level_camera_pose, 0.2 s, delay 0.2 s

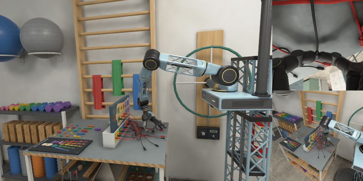R 123 571 1404, 27 90 -33, 89 -11 43, 5, tips 0 -17 157, 30 110 168, 0 12 160, -30 110 168. Camera 1394, -1 15 99, 100 4 0
R531643601527590467589489543005t500500500i500500500m500500500r500500500

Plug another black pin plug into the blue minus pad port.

R530634602526590465592489539000t500506497i500498501m500490494r500498501
